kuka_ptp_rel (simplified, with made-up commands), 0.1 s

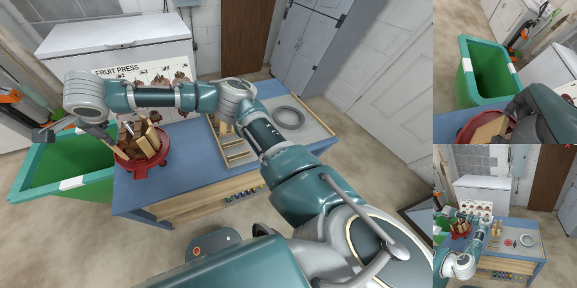R joints 83 4 -78 92 59 -74 41, 501 230 211, 0 0 -100, 69 73 0, 16, tips 16 24 124, 15 67 125, 7 44 63, -10 42 56, -22 42 51. Torso joints 711. Base. Head -18 55. Camera 123 -24 591, 54 -18 -82, -32 -95 0

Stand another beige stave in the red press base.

PTP_REL {A1 -0.63, A2 1.01, A3 -0.10, A4 0.15, A5 0.11, A6 0.85, A7 -1.26}
GRIP(1.4)
